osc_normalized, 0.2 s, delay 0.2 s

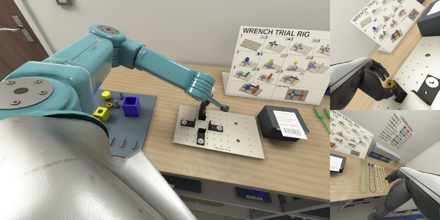R 537 -279 345, 1 1 -100, 100 0 1, 96, tips 15 -12 123, 21 106 124, 4 106 125. L 494 271 54, 4 2 -100, -92 -39 -5, 31, tips 15 -24 124, 23 -70 125, 6 -70 125. Base. Head 50 50. Camera 105 59 518, 42 49 -76, 76 -65 0

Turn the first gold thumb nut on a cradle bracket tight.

[0.000, 0.000, 0.000, 0.000, 0.000, 0.000, -1.00, 0.000, 0.000, 0.000, 0.000, 0.000, 0.000, 0.000, 0.000, 0.000, -0.003, -0.005, -0.031, -0.004, -0.009, 0.519, 0.35, 0.000, 0.000, 0.000, 0.000, 0.000, 0.000, 0.000, 0.000, 0.000, 0.000, 0.000, 0.000, 0.000, 0.000]
